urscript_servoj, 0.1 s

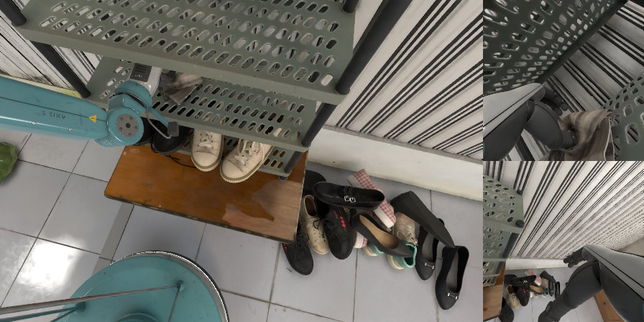R joints 112 12 -97 107 -119 86 -82, 503 17 936, 0 0 -100, 100 0 0, 96, tips 15 -12 123, 21 106 124, 4 106 125. L joints 8 29 -35 55 -80 -67 145, 417 499 563, 53 54 -65, -46 -47 -76, 47, tips 15 -16 124, 21 -78 125, 4 -78 125. Torso joints 218. Camera 321 69 997, 22 29 -93, 85 -52 4
servoj([1.9552, 0.2098, -1.6953, 1.8743, -2.0749, 1.5087, -1.4324]) # right
rq_move(0) # right
set_thumb([0.015, -0.012, 0.123]) # right
set_index([0.021, 0.106, 0.124]) # right
set_middle([0.004, 0.106, 0.125]) # right
servoj([0.1387, 0.5080, -0.6162, 0.9521, -1.3914, -1.1723, 2.5393]) # left
rq_move(131) # left
set_thumb([0.015, -0.016, 0.124]) # left
set_index([0.021, -0.078, 0.125]) # left
set_middle([0.004, -0.078, 0.125]) # left
set_torso([0.218])

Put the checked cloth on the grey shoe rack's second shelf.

servoj([0.1253, 0.5192, -0.6088, 0.9866, -1.3821, -1.1736, 2.5193]) # left
rq_move(129) # left
